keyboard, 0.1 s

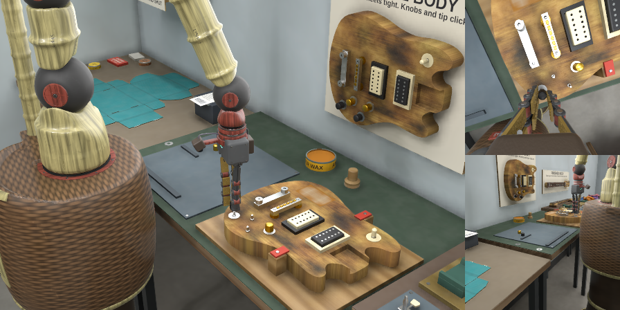R -15 770 1198, -1 100 0, 31 0 -95, 18. Base. Camera 1695, -1 47 88, 100 2 0

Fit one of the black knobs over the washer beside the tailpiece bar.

> d1 f1 x17
